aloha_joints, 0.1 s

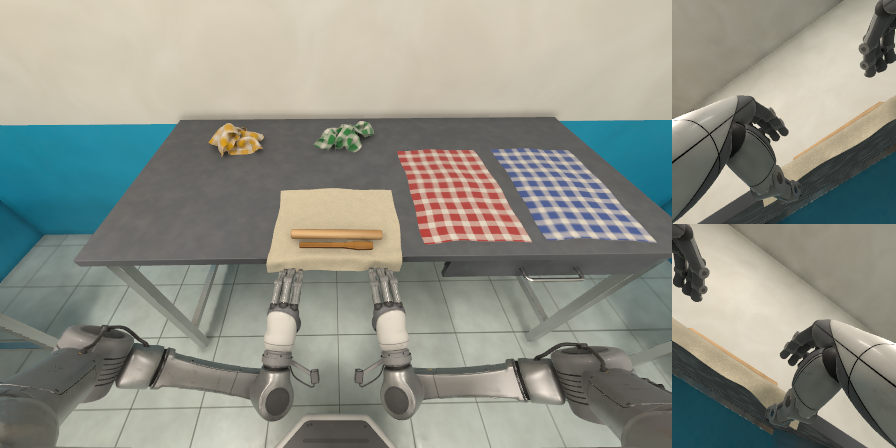R joints 24 36 -93 93 -92 -94 122, 461 -96 792, 98 10 -19, 19 6 98, 70, tips 12 8 134, 24 95 136, 6 93 135, -11 93 131. L joints 30 35 -100 92 -87 -102 122, 460 96 792, 98 -8 -19, -19 5 -98, 69, tips 12 -7 134, 25 -92 135, 6 -94 135, -11 -94 132. Torso joints 689. Base. Head 0 48. Camera 132 0 1386, 67 0 -74, 0 -100 0
[0.516, 0.615, -1.749, 1.614, -1.519, -1.772, 2.124, 0.67, 0.012, -0.007, 0.134, 0.025, -0.092, 0.135, 0.006, -0.094, 0.135, -0.011, -0.094, 0.132, 0.426, 0.637, -1.615, 1.619, -1.608, -1.644, 2.132, 0.68, 0.012, 0.008, 0.134, 0.024, 0.095, 0.136, 0.006, 0.093, 0.135, -0.011, 0.093, 0.131, 0.689, 0.000, 0.000, 0.000, 0.001, 0.838]

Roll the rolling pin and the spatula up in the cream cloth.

[0.453, 0.541, -1.653, 1.473, -1.621, -1.807, 2.158, 0.60, 0.013, -0.012, 0.134, 0.025, -0.089, 0.135, 0.006, -0.089, 0.135, -0.011, -0.090, 0.132, 0.408, 0.556, -1.576, 1.476, -1.684, -1.732, 2.182, 0.61, 0.012, 0.011, 0.134, 0.024, 0.092, 0.136, 0.006, 0.090, 0.135, -0.011, 0.090, 0.131, 0.689, 0.000, 0.000, 0.000, -0.001, 0.837]
